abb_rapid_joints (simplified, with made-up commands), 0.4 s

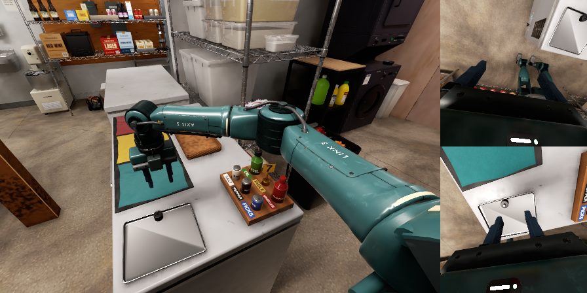R joints 87 12 -90 68 -93 89 -122, 542 -36 1001, 0 -1 -100, -3 -100 1, 46. L joints 131 73 -104 121 -66 105 -129, 333 311 1184, 0 -1 -100, 1 -100 1, 110. Torso joints 462. Base. Head -24 36. Camera 109 -36 1406, 74 -33 -58, -41 -91 0
T_ROB_R: MoveAbsJ [86.6,11.6,-89.7,67.6,-93.3,88.6,-122.0], v10, fine, tool0;
T_ROB_R: g_MoveTo 45.9;
T_ROB_L: MoveAbsJ [130.9,73.3,-103.6,121.4,-66.3,105.3,-129.4], v10, fine, tool0;
T_ROB_L: g_MoveTo 110.0;
Set_torso [461.7];
Set_base [0.0,0.0,0.0];
Set_head [-23.9,35.5];

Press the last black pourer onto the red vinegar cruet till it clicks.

T_ROB_R: MoveAbsJ [80.7,5.5,-92.8,61.1,-96.8,82.5,-123.6], v200, fine, tool0;
